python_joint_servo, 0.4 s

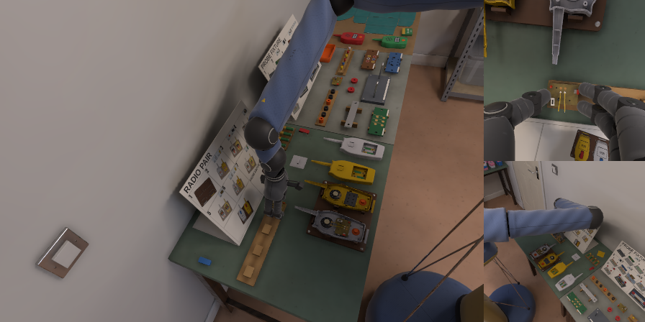R joints 77 31 -110 99 -67 -15 75, 678 -145 58, -1 -3 -100, 14 99 -3, 42, tips 0 -33 176, 15 31 178, -15 32 178. Torso joints 896. Base. Camera 541 371 979, 26 -57 -78, -96 -24 -15
arm.servo_j([1.348, 0.549, -1.920, 1.729, -1.172, -0.265, 1.311])
arm.gripper.move(0.042)
arm.move_thumb(0.000, -0.033, 0.176)
arm.move_index(0.015, 0.031, 0.178)
arm.move_middle(-0.015, 0.032, 0.178)
torso.move(0.896)
base.move(0.000, 0.000, 0.000)

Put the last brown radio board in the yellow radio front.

arm.servo_j([1.344, 0.549, -1.921, 1.726, -1.167, -0.271, 1.308])
